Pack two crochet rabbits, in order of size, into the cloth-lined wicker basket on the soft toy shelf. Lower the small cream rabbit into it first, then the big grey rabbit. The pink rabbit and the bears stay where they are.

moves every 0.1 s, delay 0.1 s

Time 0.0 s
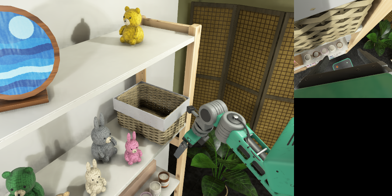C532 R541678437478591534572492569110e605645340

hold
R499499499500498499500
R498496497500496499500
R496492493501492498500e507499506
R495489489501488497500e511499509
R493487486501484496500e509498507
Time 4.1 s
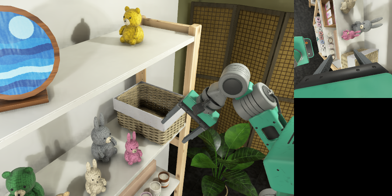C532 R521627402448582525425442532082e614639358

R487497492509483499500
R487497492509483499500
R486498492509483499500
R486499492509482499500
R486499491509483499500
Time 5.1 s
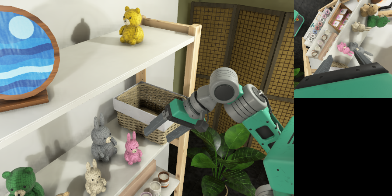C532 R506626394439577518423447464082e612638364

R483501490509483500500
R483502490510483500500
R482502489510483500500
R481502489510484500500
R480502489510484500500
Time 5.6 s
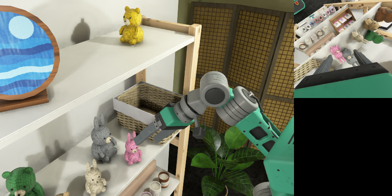C532 R497627389435575512438457435082e610637368

R481503488511483500500
R480503487511483500500
R479504487510483500500
R479504486510484501500
R479504485510484501500
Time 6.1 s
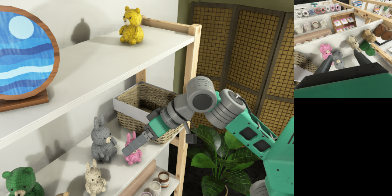C532 R487629382433574507461472412082e606635370

R479504485511484501500
R477504483511483501500
R477504482510483501500
R478505482510484501500
R479505483510486502500
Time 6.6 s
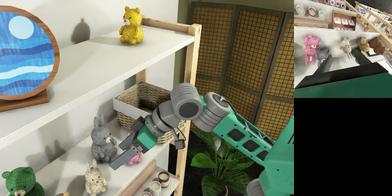C532 R475631375431572501488490401082e599634372

R482504485509487502500
R487502489507491502500
R492502493504494501500
R496501496
R499500499
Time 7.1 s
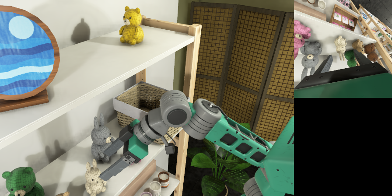C532 R469632370430571498503500400082e596633373

hold
hold
R494507502
R488515503
R481523504500501500500
R477526504
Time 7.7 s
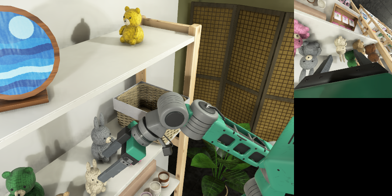C532 R466636370430571498503500400082e594633373

R478524503500501500500
R481520502500501501479
R487514500
R491510500
R495505501
